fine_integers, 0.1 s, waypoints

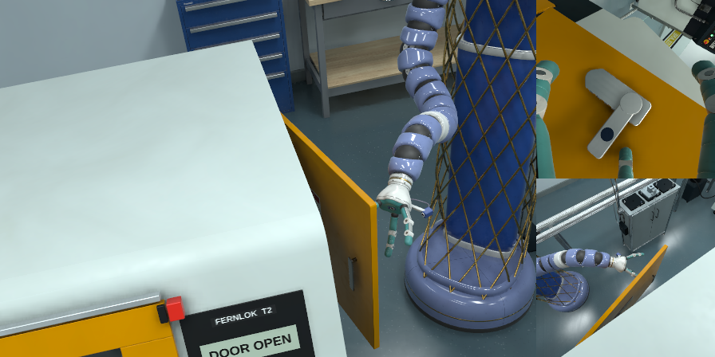R 988 56 1167, 89 13 -44, 44 3 90, 142, tips 0 -82 147, 71 41 147, -70 41 147. Camera 1939 531 2177, -61 -52 -60, -57 81 -13
98841,5640,116651,14794,16433,10568,14210,0,-8198,14661,7077,4081,14672,-7034,4062,14689

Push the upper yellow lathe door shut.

104124,3365,117211,15707,14676,11413,14210,0,-8180,14669,7071,4074,14675,-7070,4075,14675
